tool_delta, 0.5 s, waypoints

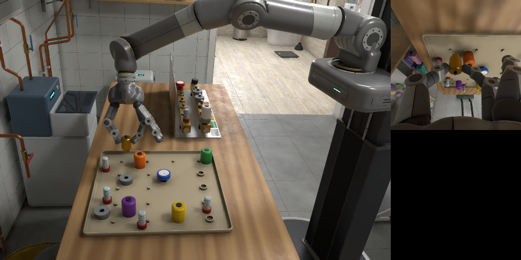R -187 584 1018, 5 91 -40, 100 -2 6, 26, tips 0 -27 175, 30 108 170, 0 22 178, -30 104 172. Base. Camera 677, 3 47 88, 100 -6 0

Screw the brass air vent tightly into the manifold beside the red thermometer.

R526584420506500516485t500513496i500488506m500480492r500493503 B500500500
